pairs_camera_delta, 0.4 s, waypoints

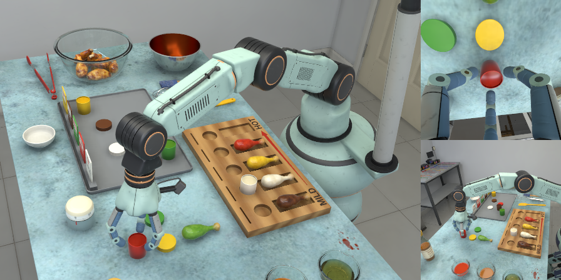R -157 209 1068, -11 86 50, -9 49 -87, 49, tips 0 -32 146, 28 16 146, -28 16 146. Base. Camera 871, 7 -79 -61

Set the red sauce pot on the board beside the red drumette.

position x=+0 y=+7 z=+6 rotation rx=-0.1 ry=+0.0 rz=+0.0 grip=-11 thumb thumb_x=+0 thumb_y=+5 thumb_z=+0 index index_x=-5 index_y=-3 index_z=+0 middle middle_x=+5 middle_y=-3 middle_z=+0 | base forward=+0 left=+0 turn_left=+0.0
